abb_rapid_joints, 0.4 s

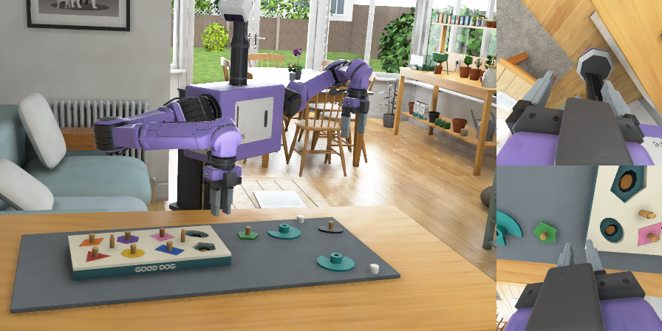R joints 122 99 62 127 -52 -119 83, 365 -401 102, 0 -1 -100, -23 -97 1, 26. L joints 168 72 35 131 -23 -116 89, 350 280 228, 0 0 -100, 0 -100 0, 94. Torso joints 804. Base. Camera 1431 -1553 658, -62 74 -26, 75 66 5
T_ROB_R: MoveAbsJ [122.4,99.1,61.9,127.3,-51.6,-118.9,83.0], vmax, fine, tool0;
T_ROB_R: g_MoveTo 26.5;
T_ROB_L: MoveAbsJ [168.0,72.2,35.5,131.2,-23.1,-116.3,88.6], vmax, fine, tool0;
T_ROB_L: g_MoveTo 94.0;
Set_torso [804.5];
Set_base [0.0,0.0,0.0];

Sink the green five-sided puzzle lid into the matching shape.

T_ROB_R: MoveAbsJ [120.0,83.4,57.7,127.0,-56.6,-103.9,88.0], vmax, fine, tool0;
T_ROB_L: MoveAbsJ [168.1,72.2,35.5,131.3,-23.0,-116.3,88.7], vmax, fine, tool0;
